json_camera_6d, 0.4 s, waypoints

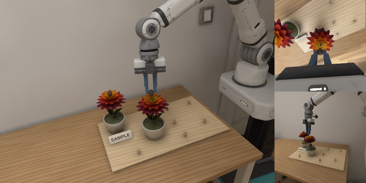R 52 -6 762, 8 93 37, 100 -7 -4, 19. Camera 1449, -8 -85 -53
{"arm": {"position": [0.052, -0.006, 0.762], "rotation": [0.014, -0.373, 0.928, 0.997, -0.066, -0.041], "gripper": 0.019}}

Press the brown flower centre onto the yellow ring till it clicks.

{"arm": {"position": [0.057, -0.007, 0.767], "rotation": [0.012, -0.371, 0.929, 0.997, -0.068, -0.040], "gripper": 0.000}}
